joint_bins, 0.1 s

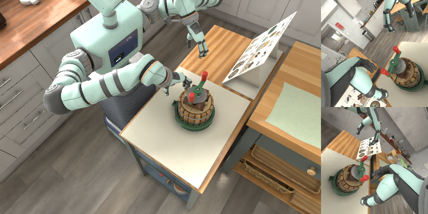R joints 122 67 -80 95 144 -74 12, 505 -83 357, 0 1 -100, 42 91 1, 60, tips 13 3 104, 21 75 106, 5 75 105. L joints 100 61 -40 120 131 -132 117, 444 116 357, 0 0 -100, -99 17 0, 59, tips 13 -3 104, 20 -75 105, 6 -75 105. Torso joints 197. Base. Camera 793 -448 1016, -37 35 -86, 75 65 -6

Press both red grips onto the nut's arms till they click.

128 128 128 128 128 128 128 191 128 128 128 128 128 128 128 128 128 128 128 128 128 128 128 128 187 128 128 128 128 128 128 128 128 128 128 128 128 128
